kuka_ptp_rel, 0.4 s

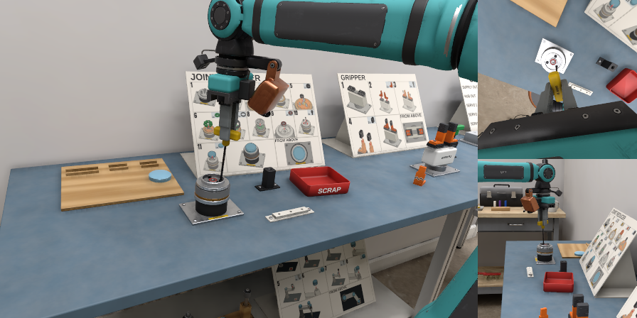R joints -18 -16 106 0 90 165, 469 130 1041, 0 0 -100, 54 -84 0, 17. Camera -116 491 1258, 77 -52 -37, -53 -84 8

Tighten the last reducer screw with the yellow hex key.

PTP_REL {A1 -0.10, A2 0.07, A3 -0.93, A4 -0.26, A5 0.82, A6 -4.85}
GRIP(7.6)
